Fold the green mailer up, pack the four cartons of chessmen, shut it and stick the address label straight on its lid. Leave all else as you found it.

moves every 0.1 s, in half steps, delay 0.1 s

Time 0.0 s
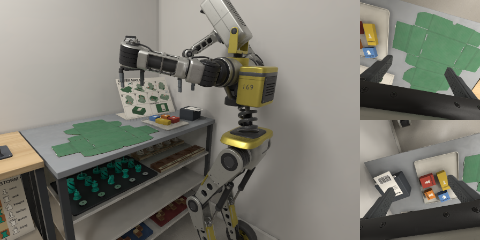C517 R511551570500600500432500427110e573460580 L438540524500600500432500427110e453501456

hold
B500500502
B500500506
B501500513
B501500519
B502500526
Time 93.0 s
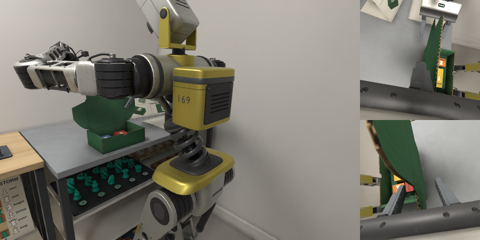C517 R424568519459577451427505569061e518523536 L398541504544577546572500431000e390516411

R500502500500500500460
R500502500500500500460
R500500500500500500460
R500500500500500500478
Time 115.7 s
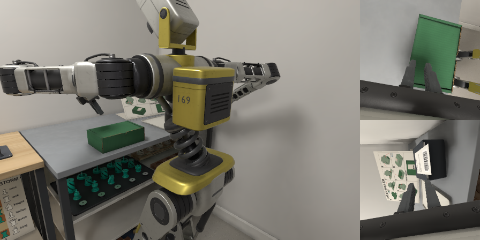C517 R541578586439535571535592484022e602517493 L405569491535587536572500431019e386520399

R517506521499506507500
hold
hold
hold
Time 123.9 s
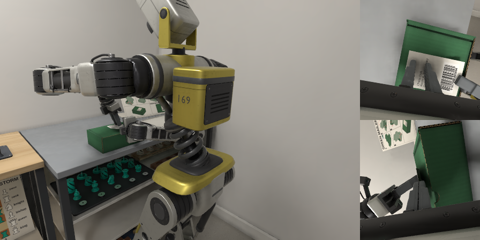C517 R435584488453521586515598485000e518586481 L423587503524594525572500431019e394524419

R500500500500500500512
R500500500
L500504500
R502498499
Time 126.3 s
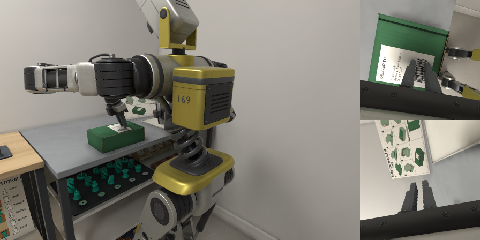C517 R466578536453521586515598485012e561569509 L433585493524594525572500431019e391522414

hold
hold
hold
R500500500500500500540 L485464491503500497540
R500500500500500500540 L467430477508500493540
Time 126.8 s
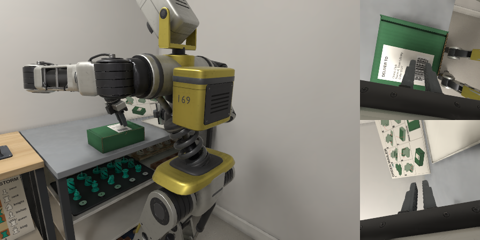C517 R466578536453520586515598485012e561569508 L433584493524594525572500431019e391521414

R500500500500500500533 L443430456513500488523
R500500500 L430454440517502484500
L423466434518502482500
L421466433520500479500
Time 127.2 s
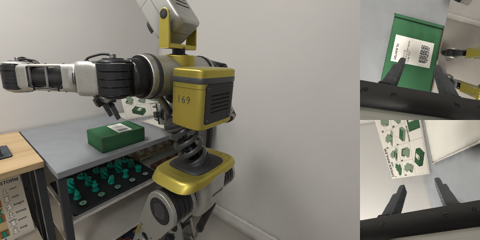C517 R466578536453520586515598485060e561569508 L422571484532589533572500430060e385519397

L421464433520500479500
L427468437517500482500
L454480463511500489500
L485492489
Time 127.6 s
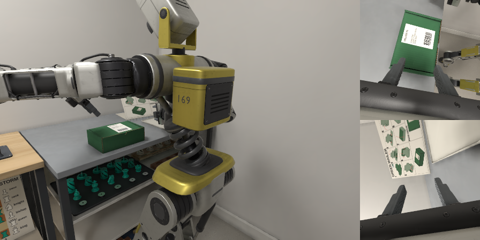C517 R466578536453520586515598485060e561569508 L405563470544578545572500430060e384522373

L500500500
hold
hold
hold
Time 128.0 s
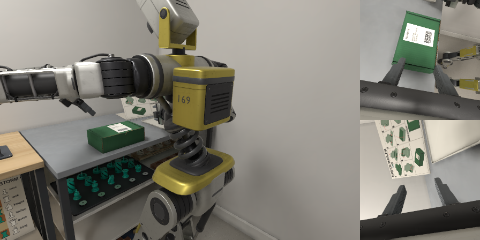C517 R466578536453520586515598485060e561569508 L403562468545576546572500430060e385522371

hold
hold
hold
hold
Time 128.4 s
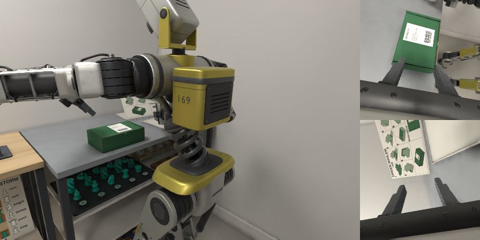C517 R466578536453520586515598485060e561569508 L403562468545576546572500430060e385522371

hold
hold
hold
hold
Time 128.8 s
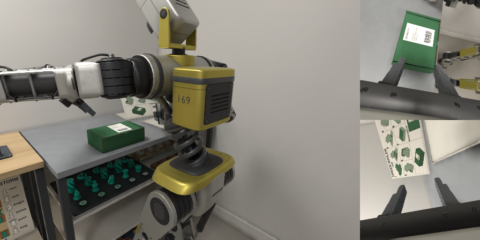C517 R466578536453520586515598485060e561569508 L403562468545576546572500430060e385522371

done
